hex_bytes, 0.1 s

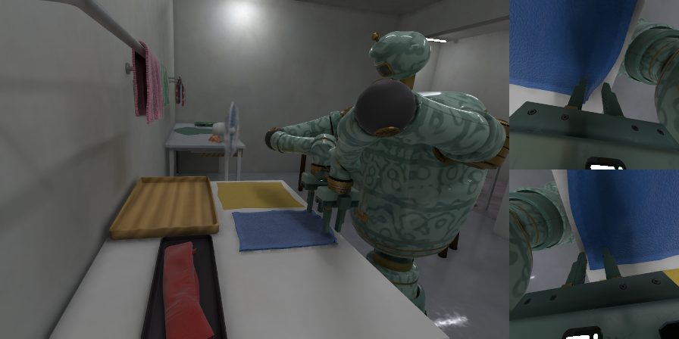R 225 355 848, -4 100 -3, -97 -4 -23, 29. L 246 356 714, -3 100 1, 97 3 23, 29. Base. Camera 386, 1 26 97, 100 -6 0

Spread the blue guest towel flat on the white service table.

8027FA83E8007F2800BC580580483080B7F9801BB9800800800
